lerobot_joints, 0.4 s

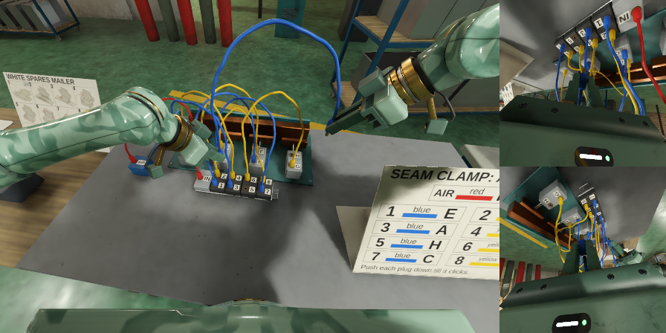R joints 139 57 -133 120 133 -49 -8, 445 -180 308, 24 53 -81, -91 41 0, 14. L joints 73 46 -74 123 87 -77 42, 449 82 208, 34 -47 -82, 82 57 1, 14. Torso joints 391. Base. Head 0 52. Camera 124 0 571, 62 0 -78, 0 -100 0
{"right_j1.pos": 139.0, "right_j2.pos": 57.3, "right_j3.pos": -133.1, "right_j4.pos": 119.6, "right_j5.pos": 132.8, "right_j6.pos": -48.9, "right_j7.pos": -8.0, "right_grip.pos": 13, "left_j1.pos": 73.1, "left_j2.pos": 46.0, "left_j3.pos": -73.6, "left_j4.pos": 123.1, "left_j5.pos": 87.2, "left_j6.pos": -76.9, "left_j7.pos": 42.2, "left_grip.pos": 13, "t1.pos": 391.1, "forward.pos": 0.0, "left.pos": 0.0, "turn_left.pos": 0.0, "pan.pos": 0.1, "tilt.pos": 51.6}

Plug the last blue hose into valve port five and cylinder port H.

{"right_j1.pos": 135.0, "right_j2.pos": 56.6, "right_j3.pos": -131.3, "right_j4.pos": 117.1, "right_j5.pos": 131.4, "right_j6.pos": -48.5, "right_j7.pos": -9.7, "right_grip.pos": 0, "left_j1.pos": 73.2, "left_j2.pos": 45.3, "left_j3.pos": -74.7, "left_j4.pos": 126.3, "left_j5.pos": 83.5, "left_j6.pos": -79.3, "left_j7.pos": 51.1, "left_grip.pos": 0, "t1.pos": 390.6, "forward.pos": 0.0, "left.pos": 0.0, "turn_left.pos": 0.0, "pan.pos": 0.0, "tilt.pos": 51.6}
